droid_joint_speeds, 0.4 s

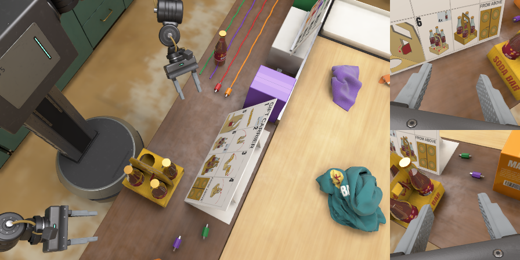R joints 110 73 -116 133 -34 -18 -74, 510 -296 277, 63 43 -64, 57 -82 0, 58. L joints 98 62 -117 126 -20 -24 -81, 546 243 222, 62 -48 -63, -60 -80 1, 58. Torso joints 779. Base. Camera 800 -214 1125, -18 34 -92, 89 45 -1

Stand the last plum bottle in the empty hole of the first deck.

[-0.01, 0.00, 0.00, -0.01, 0.01, 0.00, -0.01, 0.47, 0.11, 0.64, 0.04, 0.18, -0.29, -0.17, 0.20, 0.47, 0.002, 0.000, 0.000, 0.000]
